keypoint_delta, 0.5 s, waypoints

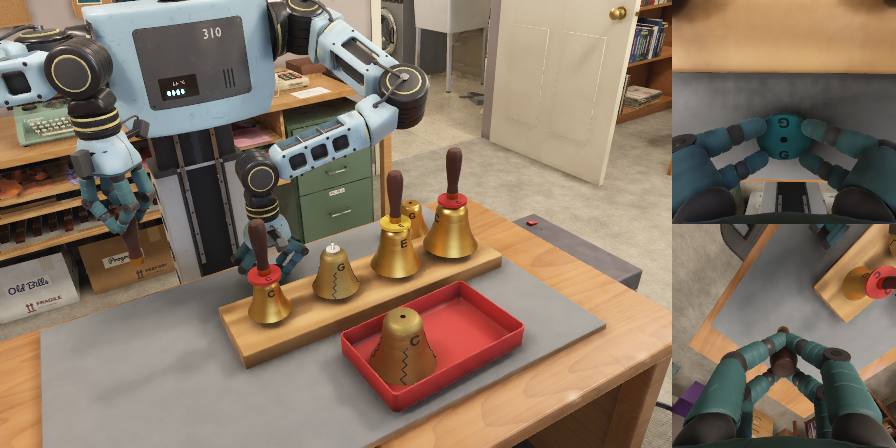R -335 351 670, 0 100 0, 94 0 -33, 0, tips 20 -3 129, 19 6 130, -19 4 130, -19 -5 130. L -159 575 826, 1 100 0, -89 1 -46, 29, tips 19 23 109, 19 -23 110, -19 -23 109, -19 23 109. Base. Camera 599, -3 49 87, 100 6 0

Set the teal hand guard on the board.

R501500500495499501504499498t499529478i500458460m500459461r500542461 L498513502513499506486500493t500498499i500504498m500504498r500496498 B500500500
